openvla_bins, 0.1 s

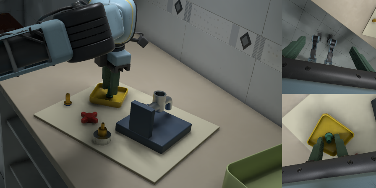R -86 -17 1178, -9 87 48, 56 45 -69, 28. L -421 -282 1074, -10 87 48, 80 35 -48, 110. Base. Camera 603, 10 -87 -48

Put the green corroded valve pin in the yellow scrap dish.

128 128 128 128 128 128 66 128 128 128 128 128 128 255 128 128 128
